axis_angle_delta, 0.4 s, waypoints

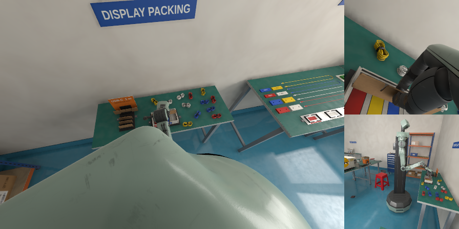R 267 477 864, 9 9 -99, 56 82 13, 0, tips 20 48 148, 23 64 150, 8 54 76, -13 51 67. Base. Head 56 59. Camera 68 57 1597, 29 43 -85, 83 -56 0

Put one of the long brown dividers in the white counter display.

position: 0.1 -0.1 -3.1; rotation: 0.13 0.99 0.00 1.1; thumb: 0.3 1.6 -0.6; index: 0.2 -1.5 -0.6; middle: 0.0 0.0 0.0; ring: 0.0 -0.1 0.1
base: 0.0 0.0 0.0
head: -0.1 0.0
